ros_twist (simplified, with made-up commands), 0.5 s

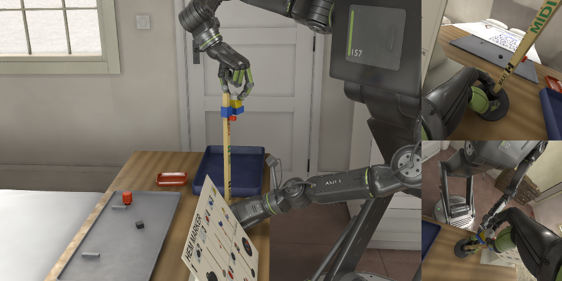R 351 -211 370, 3 0 -100, -58 81 -2, 19, tips 13 31 124, 24 64 125, 6 64 125, -10 40 58, -21 40 52. L 393 -189 33, -5 -79 -61, -100 6 1, 29, tips 15 -24 124, 23 -67 125, 6 -69 125, -10 -43 56, -22 -42 51. Base. Camera 1097 785 712, -52 -78 -35, -83 56 -3

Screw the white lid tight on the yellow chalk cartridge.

right_twist: {linear: {x: 0.000, y: 0.002, z: 0.000}, angular: {x: 0.03, y: -0.02, z: -0.19}}
right_gripper: {position: 0.004}
right_thumb: {thumb_x: 0.001, thumb_y: 0.003, thumb_z: -0.002}
right_index: {index_x: 0.000, index_y: -0.002, index_z: -0.002}
right_middle: {middle_x: 0.000, middle_y: 0.000, middle_z: 0.000}
right_ring: {ring_x: -0.001, ring_y: 0.002, ring_z: -0.002}
right_little: {little_x: -0.001, little_y: 0.002, little_z: -0.002}
left_twist: {linear: {x: 0.000, y: 0.000, z: 0.000}, angular: {x: 0.00, y: 0.00, z: 0.00}}
left_gripper: {position: 0.014}
left_thumb: {thumb_x: 0.000, thumb_y: 0.000, thumb_z: 0.000}
left_index: {index_x: 0.000, index_y: 0.000, index_z: 0.000}
left_middle: {middle_x: 0.000, middle_y: 0.000, middle_z: 0.000}
left_ring: {ring_x: 0.000, ring_y: 0.000, ring_z: 0.000}
left_little: {little_x: 0.000, little_y: 0.000, little_z: 0.000}
cmd_vel: {linear: {x: 0.000, y: 0.000}, angular: {z: 0.000}}
